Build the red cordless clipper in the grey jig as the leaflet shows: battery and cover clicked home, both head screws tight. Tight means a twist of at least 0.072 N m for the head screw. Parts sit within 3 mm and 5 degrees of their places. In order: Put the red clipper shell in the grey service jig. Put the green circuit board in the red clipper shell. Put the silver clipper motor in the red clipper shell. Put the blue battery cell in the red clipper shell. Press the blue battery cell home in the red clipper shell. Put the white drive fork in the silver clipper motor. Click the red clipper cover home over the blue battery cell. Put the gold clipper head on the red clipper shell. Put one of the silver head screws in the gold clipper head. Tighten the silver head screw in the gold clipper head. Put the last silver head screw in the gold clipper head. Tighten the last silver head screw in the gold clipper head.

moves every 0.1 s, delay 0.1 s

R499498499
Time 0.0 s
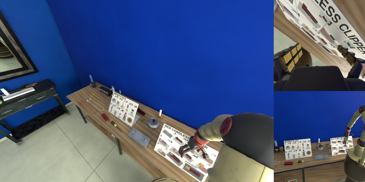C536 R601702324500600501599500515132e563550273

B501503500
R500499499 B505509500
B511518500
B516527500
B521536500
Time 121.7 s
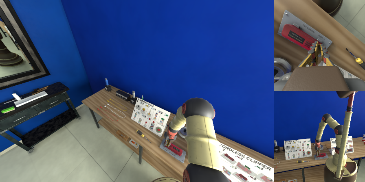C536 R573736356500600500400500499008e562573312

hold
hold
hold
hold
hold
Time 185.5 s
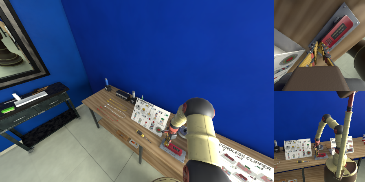C536 R578735363500600500534500406014e564574315

R498498501500441500500
R497498501501442500500
R497499500500442501500
R497499499500441501500
R496499499500441500500
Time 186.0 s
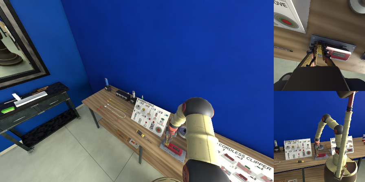C536 R577735364500600500599500489014e564574316

R496498498500441500500
R497498497500441500500
R497498497500441501500
R497499496500441501500
R498499496501446500500
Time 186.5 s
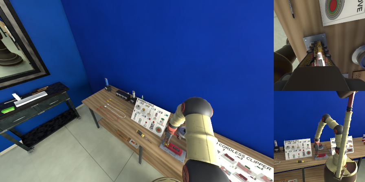C536 R576735364500600500562500578014e563574315

R499500497501466500500
R500501499500488500486
hold
hold
R499499499
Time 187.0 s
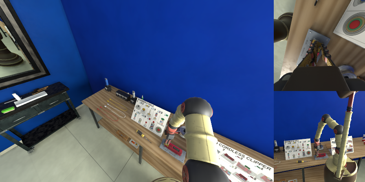C536 R575736363500600500514500599014e563574315

hold
hold
hold
hold
hold
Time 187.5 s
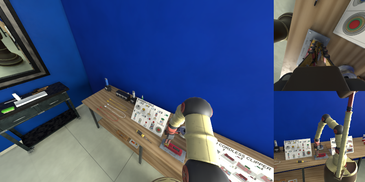C536 R575736363500600500515500599008e562574315

hold
hold
hold
R500499498
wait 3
R500499500500525500500
R501499501500550500500
R501499502500558500500
